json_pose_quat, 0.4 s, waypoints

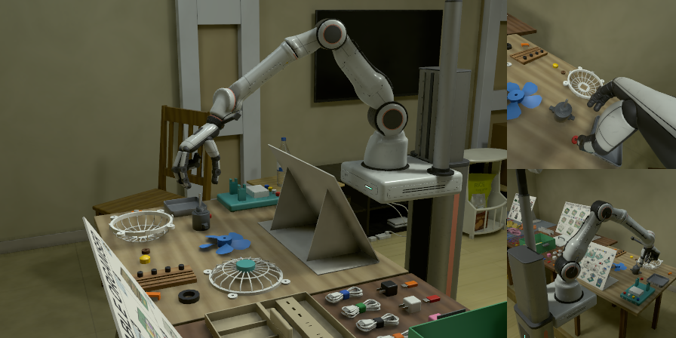R 728 -61 136, -3 18 -98, 99 10 -1, 75, tips 22 18 177, 33 114 178, 9 115 178, -14 57 94, -30 55 85. Base. Camera 1085 1624 631, -30 -92 -26, -95 31 -1
{"arm": {"position": [0.728, -0.061, 0.136], "rotation": [0.071, -0.667, -0.739, -0.054], "gripper": 0.075, "thumb": [0.022, 0.018, 0.177], "index": [0.033, 0.114, 0.178], "middle": [0.009, 0.115, 0.178], "ring": [-0.014, 0.057, 0.094], "little": [-0.030, 0.055, 0.085]}, "base": [0.000, 0.000, 0.000]}

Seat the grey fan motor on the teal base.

{"arm": {"position": [0.760, -0.043, 0.116], "rotation": [0.075, -0.647, -0.755, -0.068], "middle": [0.009, 0.114, 0.177], "ring": [-0.014, 0.056, 0.094]}}
